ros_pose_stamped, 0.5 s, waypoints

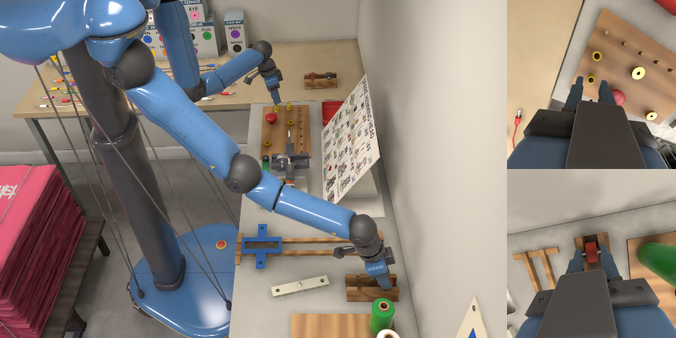R 666 -375 57, 34 0 -94, 0 -100 0, 34. L 354 449 76, 16 5 -99, 26 -96 0, 32. Base. Camera 453 -1087 1175, -10 71 -69, 99 6 -9
right_pose: {position: {x: 0.6664, y: -0.3749, z: 0.0572}, orientation: {x: -0.985, y: 0.000, z: -0.174, w: 0.001}}
right_gripper: {position: 0.0336}
left_pose: {position: {x: 0.3537, y: 0.4494, z: 0.0765}, orientation: {x: -0.988, y: -0.132, z: -0.085, w: 0.012}}
left_gripper: {position: 0.0315}
base: {forward: 0.0000, left: 0.0000, turn_left: 0.000}

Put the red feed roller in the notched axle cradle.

right_pose: {position: {x: 0.6667, y: -0.3749, z: 0.0639}, orientation: {x: -0.984, y: 0.005, z: -0.178, w: -0.001}}
right_gripper: {position: 0.0086}
left_pose: {position: {x: 0.3536, y: 0.4496, z: 0.0766}, orientation: {x: -0.988, y: -0.125, z: -0.087, w: 0.012}}
base: {forward: -0.0002, left: 0.0000, turn_left: 0.000}
